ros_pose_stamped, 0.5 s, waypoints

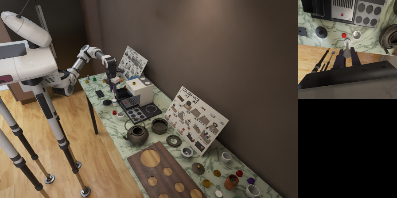R 543 -140 244, 0 -1 -100, 36 -93 1, 21. Base. Camera 193 -1096 964, 45 64 -62, 84 -54 4
pose: {position: {x: 0.5427, y: -0.1400, z: 0.2445}, orientation: {x: 0.983, y: 0.181, z: 0.000, w: 0.006}}
gripper: {position: 0.0208}
base: {forward: 0.0000, left: 0.0000, turn_left: 0.000}

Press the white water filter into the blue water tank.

pose: {position: {x: 0.5904, y: -0.0235, z: 0.2900}, orientation: {x: 0.891, y: 0.454, z: -0.001, w: 0.004}}
gripper: {position: 0.0096}
